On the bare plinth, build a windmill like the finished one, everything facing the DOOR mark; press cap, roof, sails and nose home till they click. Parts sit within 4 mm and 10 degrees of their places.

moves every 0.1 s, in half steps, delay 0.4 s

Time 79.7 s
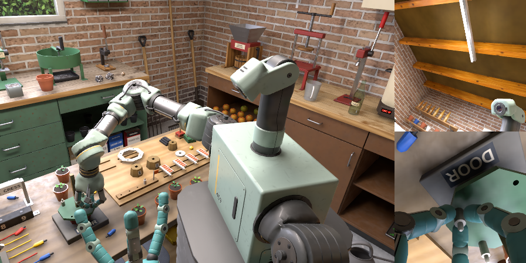C528 R416679437488599509405486527013t500485645i512506645m487507645e453596490 L476585333480418553529443423142t500582647i571459647m429459647e537683290

R502486499t500499501i501501501m499501501
R502468499
R509450511
R524440532
R543450563498500501500
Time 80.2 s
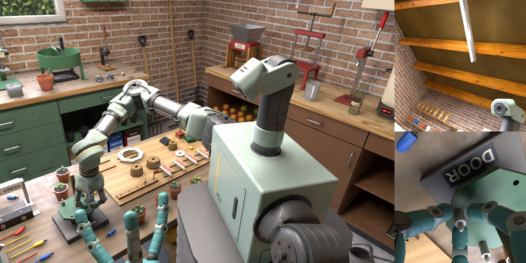C528 R416679437488599509405486527019t500483646i515508646m485508646e453596490 L476585333480418553529443423142t500582647i571459647m429459647e537683290

R562476592497502503500
R577506611
R585526618497502503500
R588538617
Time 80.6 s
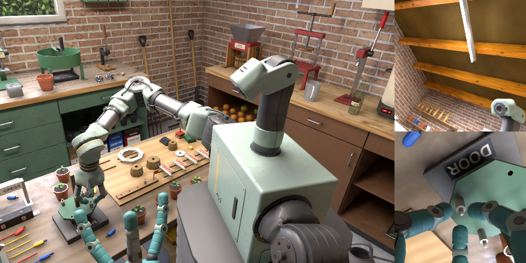C528 R418672440488599509405486527020t500482647i516509647m484509647e458592496 L476585333480418553529443423142t500582647i571459647m429459647e537683290

R586542614499502502500
R585542612499502502500
R584538609499502502500
R576532601499502502500
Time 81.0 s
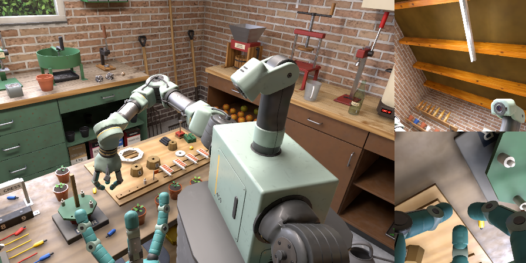C528 R430673458486599507405484528020t500482647i516509647m484509647e479599513 L476585334480418553529443423142t500582647i571459647m429459647e537683290

R565524587499502502500
R552516568499502502500
R537510549
R524504530e539498503
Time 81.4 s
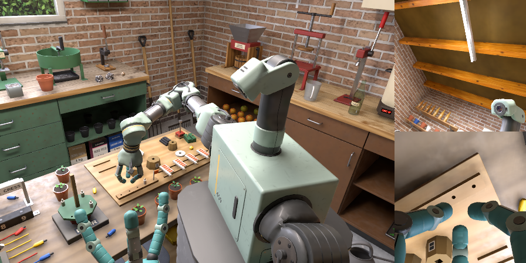C528 R444680477485599506406484529020t500482647i516509647m484509647e505608523 L476585333480418553529443423142t500582647i571459647m429459647e537683290

hold
hold
hold
hold
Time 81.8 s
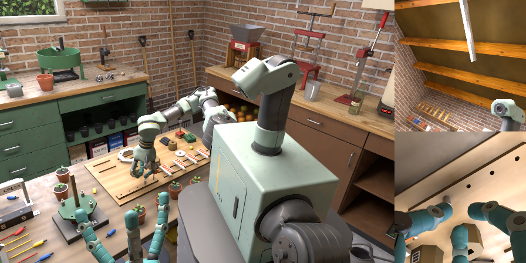C528 R452683488484599505406483530020t500482647i516509647m484509647e518611525 L476585333480418553529443423142t500582647i571459647m429459647e537683290

R505510497
R507524498499502502500
R507538498e487490500
R504542499e483486501
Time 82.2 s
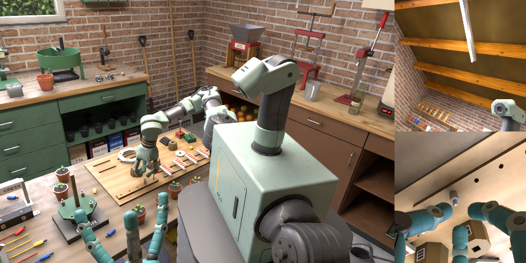C528 R454684490484599506406483530020t500482647i516509647m484509647e520610525 L476585333480418553529443423142t500582647i571459647m429459647e537683290

R504536499e481486500
R504528499e484492499
R502514499
hold
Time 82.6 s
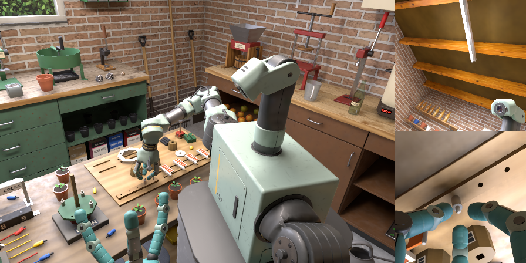C528 R454690490483598506407482531020t500482647i516509647m484509647e519609525 L476585333480418553529443423142t500582647i571459647m429459647e537683290

hold
R502498499
hold
Rt500505500i496498500m504498500
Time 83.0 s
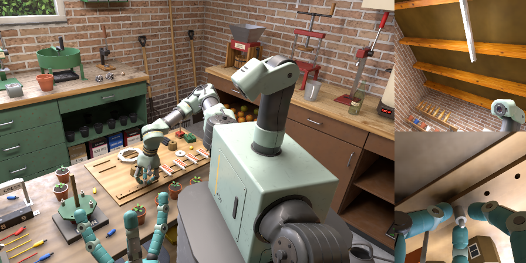C528 R454694490483598505407482531020t500482647i516509647m484509647e517608525 L476585333480418553529443423142t500582647i571459647m429459647e536683290

Rt500506500
R502496499t500506500i495497500m505497500
Rt500504500i495497500m505497500
Rt500506497i493496496m507496496
Rt500511494i486492491m514492491
Rt500513492i484491489m516491489
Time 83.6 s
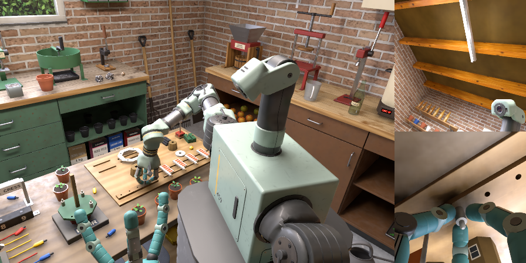C528 R454694490483598505407482531013t500487647i513507647m487507647e517608525 L476585333480418553529443423142t500582647i571459647m429459647e536683290

Ri484491489
Rt500513493i483490489m517491489
Rt500513493
hold
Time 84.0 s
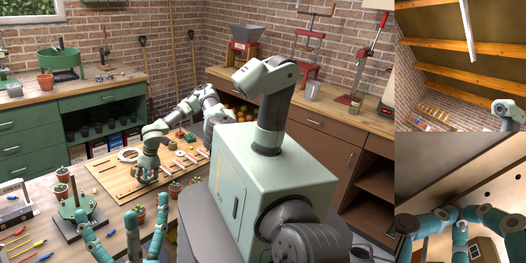C528 R455694490483598505407482531007t500489646i510506646m490506646e517608525 L476585333480418553529443423142t500582647i571459647m429459647e536683290

hold
R502478499
R500456494500502500500
R489432474499512496500
R479420445498524493500
R469416411499536491500
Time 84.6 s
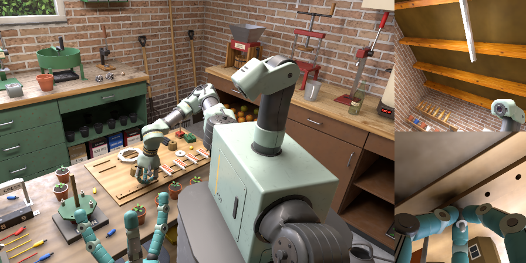C528 R455694490483598505407482531006t500489646i510505646m490506646e517608525 L476585333480418553529443423142t500582647i571459647m429459647e536683290

R463418388499544489500
R461428373499548489500
R462436365500548492500
R459448362502548494500e332464419
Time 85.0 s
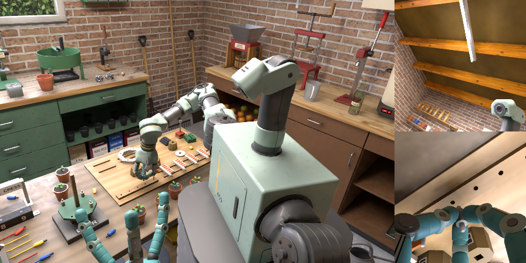C528 R452683485486599506409485539006t500489646i510505646m490506646e510607524 L476585334480418553529443423142t500582647i571459647m429459647e536683290

R453458360503546497500e334460401
R440470362502548499500
R430482368504548501500
R414492377503548503500
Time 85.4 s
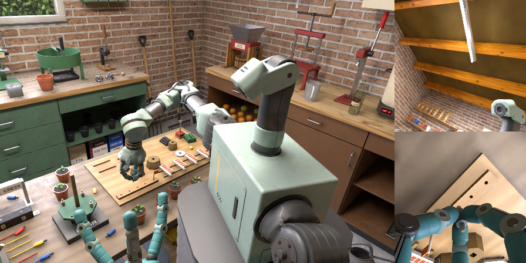C528 R445671464494599508422490562006t500489646i510505646m490506646e483602515 L476585333480418553529443423142t500582647i571459647m429459647e536683290

R399502392505546506500
R387512413504544507500
R384518435503540509500
R391520458503534509500
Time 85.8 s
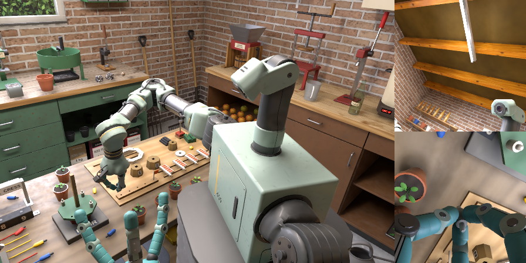C528 R434667441497599512443489581006t500489646i510505646m490506646e458597496 L476585333480418553529443423142t500582647i571459647m429459647e537683290

R407518476503526509500
R435520488502516507500
R461520497
R483516501501504502500
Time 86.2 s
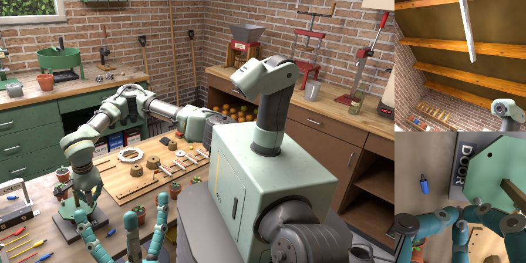C528 R415669426498599516466485593006t500489646i510505646m490506646e445599479 L476585333480417553529443423142t500582647i571459647m429459647e537683290

hold
hold
R502498501499500502500
hold
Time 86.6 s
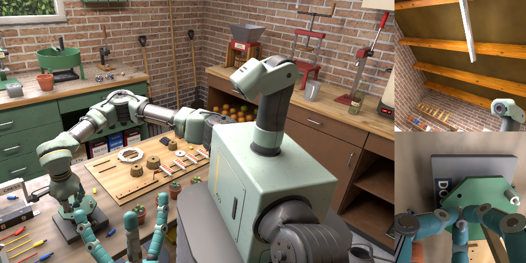C528 R404673424497598517475482595006t500489646i510505646m490506646e442601473 L476585333480418553529443423142t500582647i571459647m429459647e537683290

hold
Ri482491489m517490489
hold
hold
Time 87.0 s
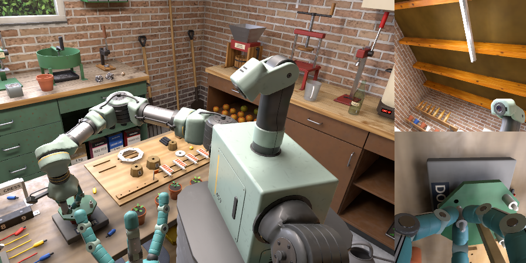C528 R403674424496598518476482595006t500489646i510505646m490506646e442601473 L476585333480418553529443423142t500582647i571459647m429459647e537683290

hold
hold
R504498501
R504500501501500498500
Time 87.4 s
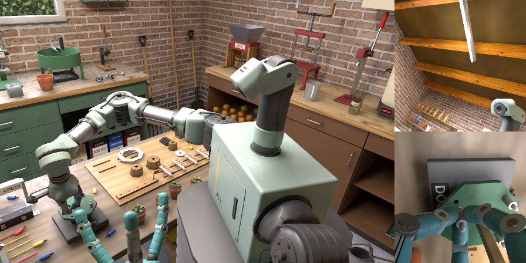C528 R403674424496598517476482595006t500489646i510506646m490505646e442601473 L476585333480418553529443423142t500582647i571459647m429459647e537683290

R502502501499500496500
R502504501
R502504501499500496500
R504504499499500496500
R504506499499500496500
R502508499
R502510501
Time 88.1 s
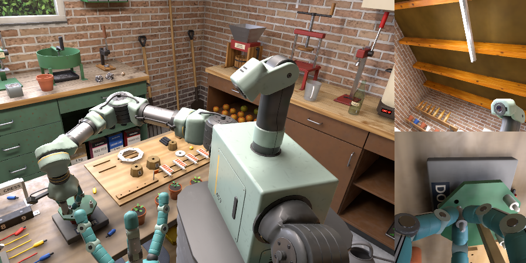C528 R403675425498599517476483596006t500489646i510506646m490505646e442602473 L476585333480418553529443423142t500582647i571459647m429459647e537683290

R502510501
R502510501500500500500
R502510501
R502510499
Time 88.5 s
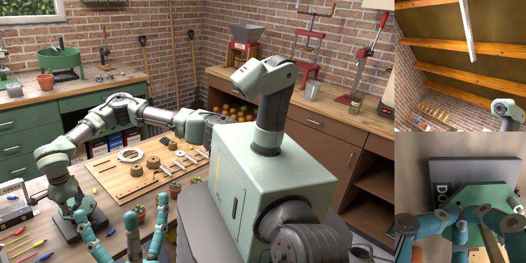C528 R403676425500599517475484596006t500489646i510506646m490505646e441603472 L476585333480418553529443423142t500582647i571459647m429459647e537683290

R502510499
R502508499
hold
hold
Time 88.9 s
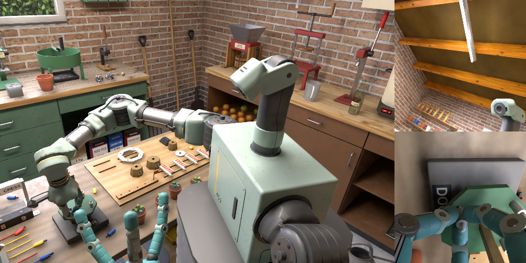C528 R403678425500599517475484596006t500489646i510506646m490505646e441604472 L476585333480418553529443423142t500582647i571459647m429459647e537683290

hold
Rt500507497i491495495m509495495
R502498501t500499500i499500500m501500500
Rt500499500i501501500m499501500
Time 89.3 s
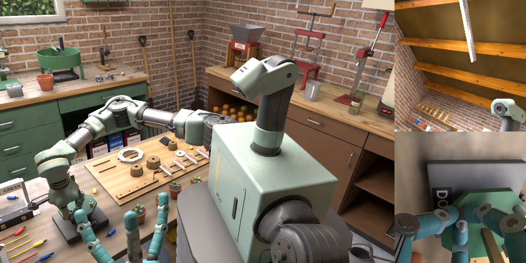C528 R403680424500599517475484596006t500489646i510506646m490505646e441605472 L476585333480418553529443423142t500582647i571459647m429459647e537683290

Rt500498500i502501500m498501500
Rt500497500i503502500m497502500
Rt500491500i507504500m493504500
Rt500484500i514508500m486508500
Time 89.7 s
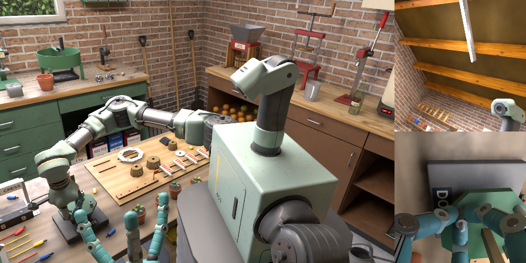C528 R403680424500599517475484596009t500488646i511506646m489506646e441605472 L476585333480418553529443423142t500582647i571459647m429459647e537683290

Rt500478500i519511500m481511500
Rt500475500i523513500m477513500
Rt500481500i518510500m483510500
hold
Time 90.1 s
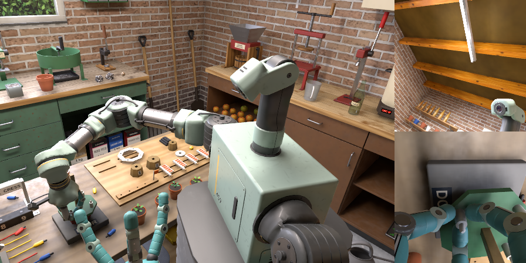C528 R403680425500599517475484596021t500481646i516509646m484509646e441605472 L476585333480418553529443423142t500582647i571459647m429459647e537683290

hold
hold
Rm499501500
hold
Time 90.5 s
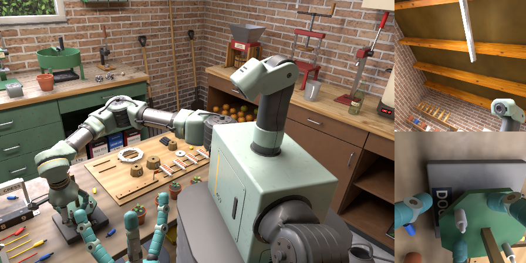C528 R403680425500599517475484596075t500454647i539522646m461522646e441605472 L476585333480418553529443423142t500582647i571459647m429459647e537683290

hold
R502486499
R502466501
R506434500500504500500
R511402499498510501500
R516374501498518501500
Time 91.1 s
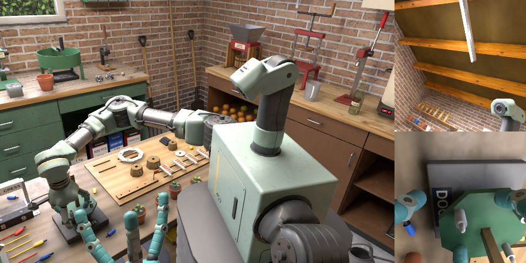C528 R403680425500599517475484596080t500452647i542524646m458524646e441604472 L476585333480418553529443423142t500582647i571459647m429459647e537683290

R522354505495528503500
R525346514495536503500
R528344525493544502500
R528348544494552500500
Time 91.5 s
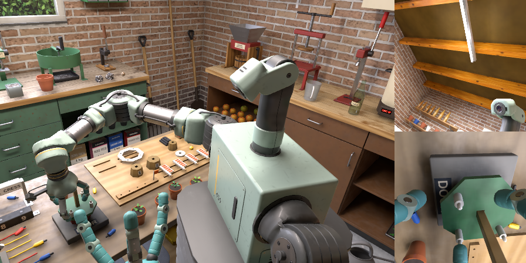C528 R404666424500599516480485597080t500452647i542524646m458524646e442597474 L476585333480418553529443423142t500582647i571459647m429459647e537683290

R529356563492560498500
R529374588492568498500
R531396612495576496500
R531426631495580494500
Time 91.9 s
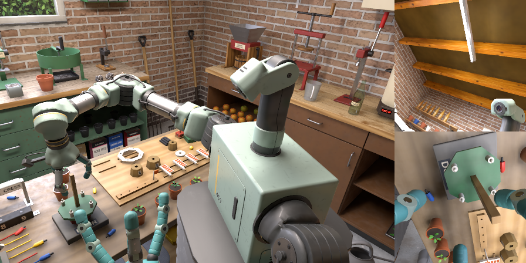C528 R408640428502599512504488599080t500452647i542524646m458524646e447584479 L476585333480418553529443423142t500582647i571459647m429459647e537683290

R531456645496584493500
R531488652497582491500
R533516652499582489500
R536538649502578488500
